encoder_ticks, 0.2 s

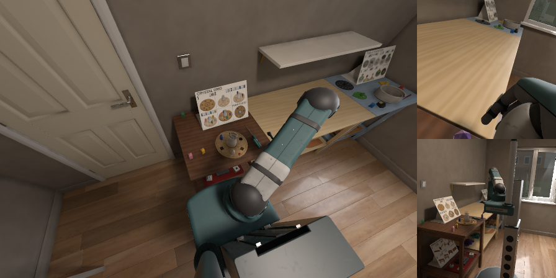R joints 61 54 119 -36 38, 344 -444 848, 43 0 -90, -1 -100 0, 22, tips 15 21 125, 16 72 126, 6 44 74. Torso joints 721. Base. Head -19 56. Camera 7 150 1661, 53 -18 -83, -32 -95 0
2741,2657,3403,1634,2482,22,15,21,125,16,72,126,6,44,74,721,0,0,2048,1834,2685

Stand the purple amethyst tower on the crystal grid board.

2735,2680,3385,1629,2483,22,15,21,125,16,73,126,6,44,74,721,0,0,2048,1834,2685
